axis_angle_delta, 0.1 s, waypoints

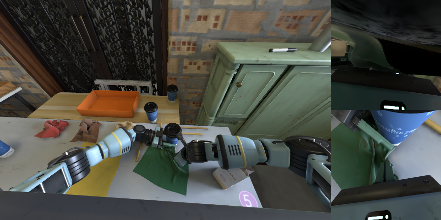R 417 -49 23, 30 28 -91, 72 -69 2, 2. L 496 -26 39, -3 -96 -26, 100 -3 -1, 59. Base. Head 3 45. Camera 162 5 629, 71 4 -71, 5 -100 0

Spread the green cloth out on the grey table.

right position: -1.8 0.1 -0.2; rotation: 0.17 0.84 0.52 1.6; gripper: 0.0
left position: 0.7 0.2 -0.1; rotation: 0.28 -0.27 0.92 1.8; gripper: 5.3
base: 0.0 0.0 0.0
head: 0.3 0.0
